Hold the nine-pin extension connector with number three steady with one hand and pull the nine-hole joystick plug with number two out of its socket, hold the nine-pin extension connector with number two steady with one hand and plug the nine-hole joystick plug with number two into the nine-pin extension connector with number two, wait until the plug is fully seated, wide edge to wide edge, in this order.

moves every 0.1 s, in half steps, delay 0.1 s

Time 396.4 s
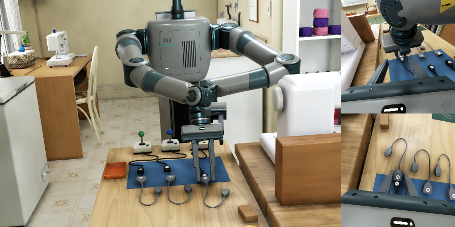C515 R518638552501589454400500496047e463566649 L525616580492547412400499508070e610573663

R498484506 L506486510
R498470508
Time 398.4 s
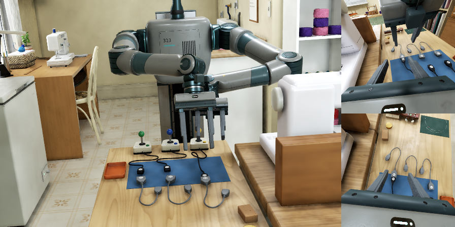C515 R514613556501589454400500496070e451553646 L526614582492547412400499508070e612572663

hold
hold
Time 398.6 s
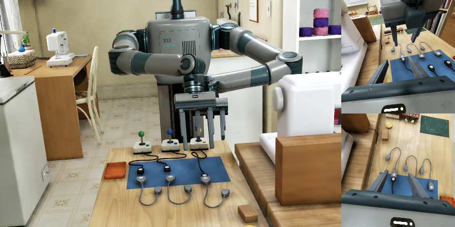C515 R514613556501589454400500496070e451553646 L526614582492547412400499508070e612572663

hold
hold
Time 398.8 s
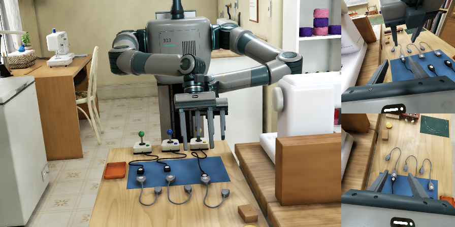C515 R514613556501589454400500496070e451553646 L526614582492547412400499508070e612572663

hold
hold
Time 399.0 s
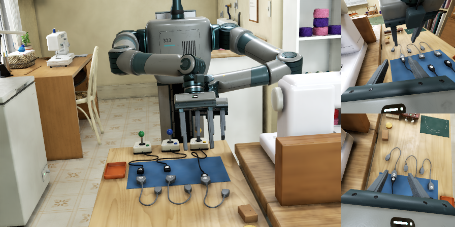C515 R514613556501589454400500496070e451553646 L526614582492547412400499508070e612572663

done
